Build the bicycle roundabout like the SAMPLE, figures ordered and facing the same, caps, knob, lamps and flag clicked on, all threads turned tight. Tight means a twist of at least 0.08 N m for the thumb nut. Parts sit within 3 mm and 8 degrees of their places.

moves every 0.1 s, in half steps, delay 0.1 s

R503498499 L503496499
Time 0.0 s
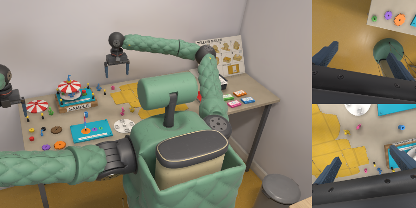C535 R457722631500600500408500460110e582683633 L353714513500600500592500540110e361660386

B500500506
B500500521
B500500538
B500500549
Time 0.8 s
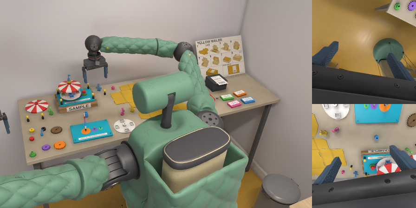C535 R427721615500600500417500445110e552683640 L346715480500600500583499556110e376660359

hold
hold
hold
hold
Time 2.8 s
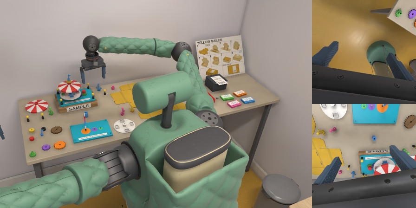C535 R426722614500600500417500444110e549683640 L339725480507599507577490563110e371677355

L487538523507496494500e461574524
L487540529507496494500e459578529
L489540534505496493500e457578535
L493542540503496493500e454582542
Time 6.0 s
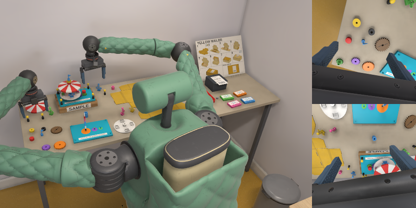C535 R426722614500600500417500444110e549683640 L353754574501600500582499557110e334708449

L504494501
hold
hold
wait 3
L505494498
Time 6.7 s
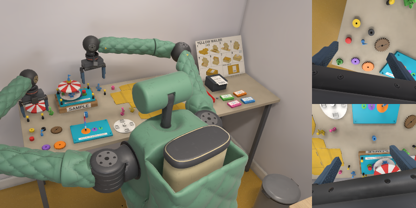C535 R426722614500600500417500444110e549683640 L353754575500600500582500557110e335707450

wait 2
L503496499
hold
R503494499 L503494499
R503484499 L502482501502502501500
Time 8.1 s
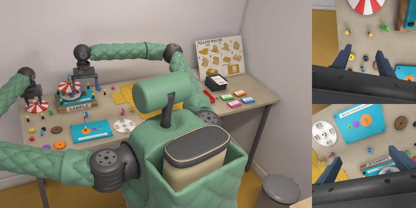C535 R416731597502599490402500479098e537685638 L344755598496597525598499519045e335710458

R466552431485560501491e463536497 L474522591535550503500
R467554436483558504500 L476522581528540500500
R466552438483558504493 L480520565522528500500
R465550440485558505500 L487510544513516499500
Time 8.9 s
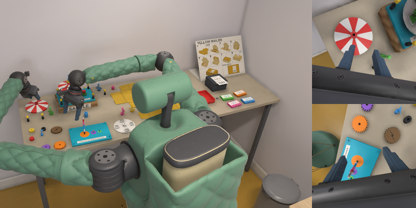C535 R400755569479595475423500564082e526697637 L336762621511586549598500480040e337720468

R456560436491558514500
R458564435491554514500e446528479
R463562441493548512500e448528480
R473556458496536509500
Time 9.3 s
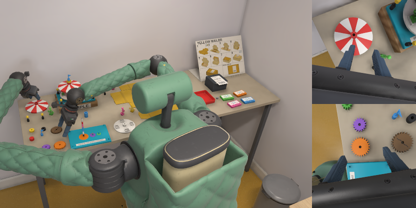C535 R390770555461590481456500590082e517702634 L336763621511586549598500480040e337721468

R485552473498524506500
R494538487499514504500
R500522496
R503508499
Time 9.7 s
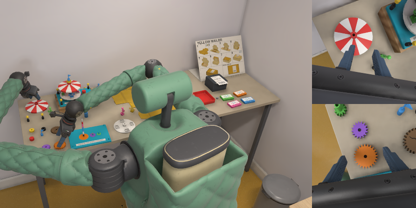C535 R386780550455588486471500596082e511708631 L336762622510586549598500480040e337721468

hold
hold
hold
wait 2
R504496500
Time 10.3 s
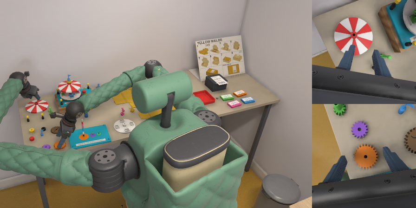C535 R386781550455588486471500596082e510709631 L336762621510586549598500480040e337720468

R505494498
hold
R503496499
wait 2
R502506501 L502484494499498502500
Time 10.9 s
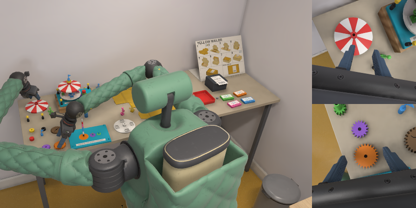C535 R387780550455588486471500596082e511709631 L336762621510586549598500480040e337720468

R502516501 L503476486495496502500
R503522499 L511478472489486502500
R501524498 L520490458480476503500
R500518500 L527504446469468503500
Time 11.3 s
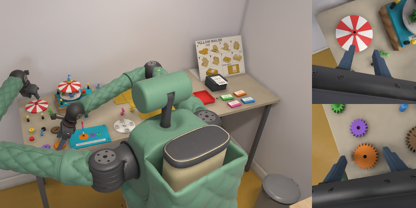C535 R386784550455588486471500596082e510711631 L336760618507588546599500485040e337718466

R502510501500500500460 L530516439461460500500
R504502501500500500460 L530524439458456497500e505482532
R503498499500500500460e496504499 L529524440457454494503e507484537
R503496499499500502460e494502498 L530522443457456490500e505496527
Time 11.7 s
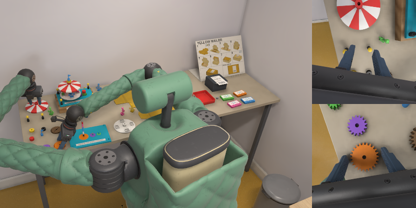C535 R386787550456589486471500596063e510713631 L342763606497598522599500513040e337713467

R503498499501500503490 L532520444458456486500e507504537
R502498501502500501490 L535522443460456482500e507512533
R502494501500500500490 L538520444461456479500e506520524
R503484499e496508499 L538526444464456478500e504526517
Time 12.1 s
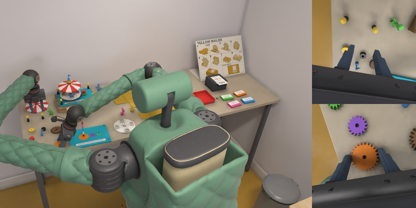C535 R386787550455588486471500596063e510712631 L347767595502600495591500541043e338711471

R503466499e499492497 L537528448468458477500e502528505
R508438501 L532532456474466477500
R513414505 L525534469481474482500
R524402511 L517530483489484489500
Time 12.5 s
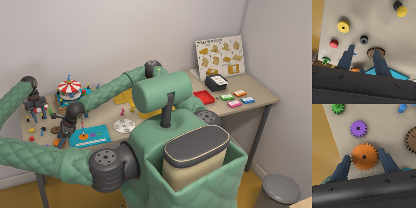C535 R387780550455588486471500596063e511708631 L355775583526593473571500570043e337716470

R536400518e536448512 L507520494
R549404527 L503510499
R560414534
R569424537
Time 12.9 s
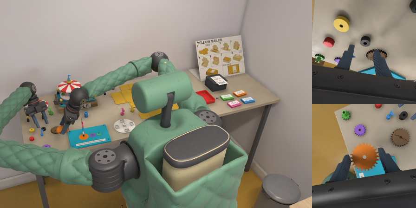C535 R394759554455588487471500596063e521695634 L357781580533590471566500575043e337720470

R574432541 L502496501
R571446540501500498500
R560464534e563488513
R545490523
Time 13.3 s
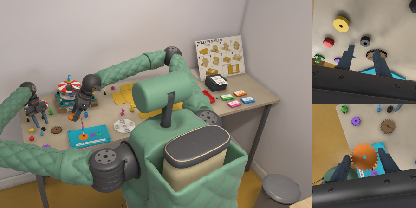C535 R407746562455588486471500596063e538690639 L357781580533590471566500575043e337720470

R528514515
R515522506
R506520502
R502512501
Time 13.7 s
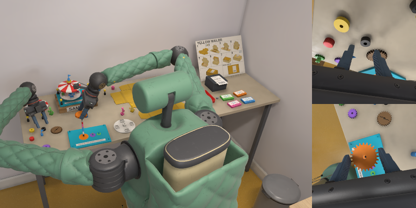C535 R415747567455588486471500596063e546690641 L357781580533590471566500575043e337720470

hold
hold
hold
hold
R503500499
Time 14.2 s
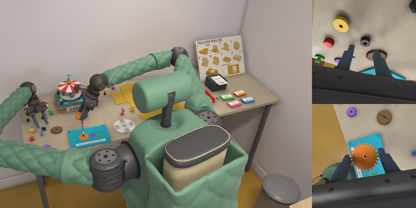C535 R415748567455588487471500596063e546691641 L357781581533590471566500575043e337720470

R503502499
R503506497
R503508499
R503508499
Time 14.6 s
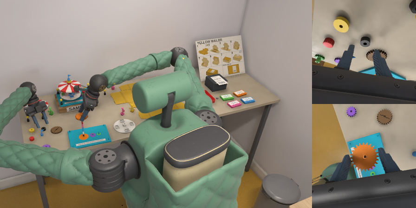C535 R415750567455588486471500596063e546692641 L357781581533590471566500575043e337720470

R503508499
R503508499
R503508499
R503508499
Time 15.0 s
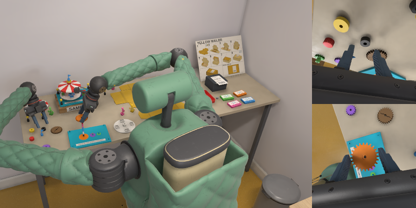C535 R415752567455588486471500596063e546693641 L357781581533590471566500575043e337720470

R503508499
R503508499
R503508499
R503508499
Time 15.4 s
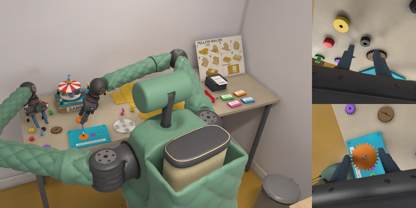C535 R415754567455588486471500596063e545695641 L357781581533590471566500575043e337720470

R504508500
R504508500
R503508499
R503506499
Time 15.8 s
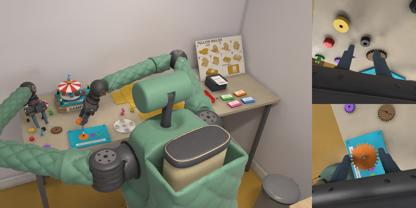C535 R415757567455588486471500596063e545696642 L357781581533590471566500575043e337720470

hold
hold
R503508499e496510500 L503506499
R503522499e497516503 L503516499
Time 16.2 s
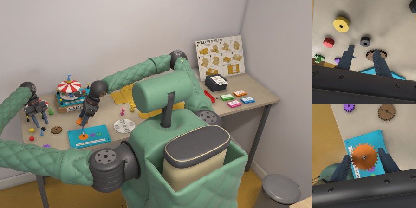C535 R415758567455588486471500596063e545697642 L357781581533590471566500575043e337720470

R502536501e493528502 L503522499
R502546501e493536502 L504522500
R503550499e493540502 L504516500
R503550499e493538502 L502506501500500500460
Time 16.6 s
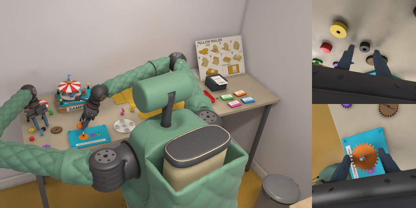C535 R415766567455588486471500596063e544701642 L357786580533590471566500575043e338722470

R503552497e491540501 L503500499500500500460
R503550499e494540500 L503498499500500500460
R503544499e496536499 L502496501502500501473e504506512
R503534499e494532500
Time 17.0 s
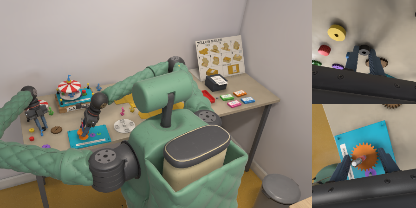C535 R415778567455588486471500596063e543707642 L357787580533590471566500575023e338723470

R502518501e494520500 L503496499
R503518499500500500512e496518500 L503498497
L503484499
L507470498
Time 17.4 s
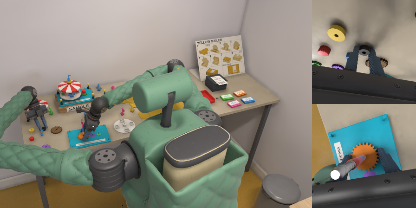C535 R415784567455588486471500596066e543711642 L357787580533590471566500575022e338722470

L526450495
R505494498 L545436489
R511486500 L564434484
R515474506 L580436481498500499500e500482504
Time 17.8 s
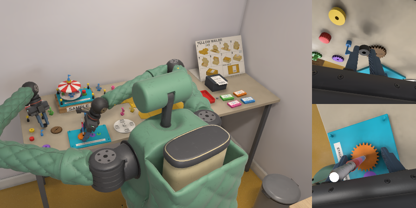C535 R415784567455588486471500596075e543711642 L362778579532590472566499575022e337719468

R518460515 L586438481e501480509
R522456527501500498500 L586438481e501482509
R534466558502500494500 L585442479e501486509
R544474587504500491497 L584440481
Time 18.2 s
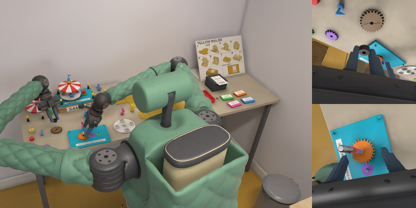C535 R419777570456589487471500596075e548707643 L379765575532590471566500575022e337714467

R555482609502500488500e577482506 L589438480
R557490614503500486500e575484505 L589442480
R555492619506500485487 L587440480
R548490621506500483471 L580442481
